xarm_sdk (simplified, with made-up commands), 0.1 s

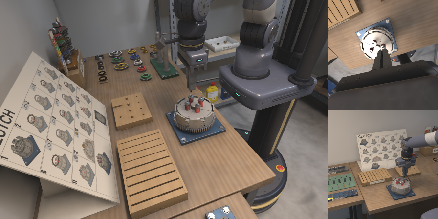R 418 161 1020, 0 1 -100, -7 -100 -1, 4. Base. Camera 635 631 1344, -20 -75 -63, -95 31 -8
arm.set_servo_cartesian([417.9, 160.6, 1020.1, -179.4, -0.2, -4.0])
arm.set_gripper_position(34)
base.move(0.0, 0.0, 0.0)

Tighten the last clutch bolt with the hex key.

arm.set_servo_cartesian([418.5, 161.4, 1019.1, -179.7, -0.3, 26.1])
arm.set_gripper_position(3)
base.move(0.0, -0.1, 0.0)
